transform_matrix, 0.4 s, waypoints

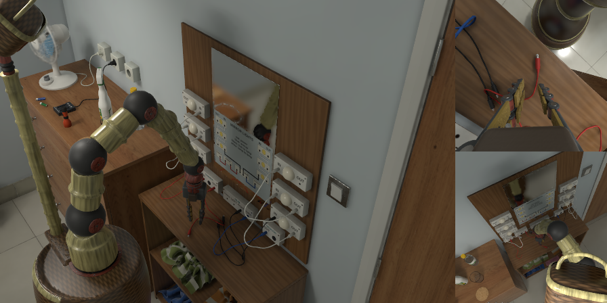R 500 65 49, -3 -2 -100, -68 73 0, 30. Base. Camera -300 -1181 1513, 49 63 -60, 79 -62 0
matrix: -0.733 -0.679 -0.026 0.500 -0.679 0.734 -0.018 0.065 0.031 0.004 -1.000 0.049; gripper: 0.030
base: 0.000 0.000 0.000

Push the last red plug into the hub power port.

matrix: -0.744 -0.666 -0.050 0.483 -0.665 0.746 -0.034 0.053 0.060 0.008 -0.998 0.054
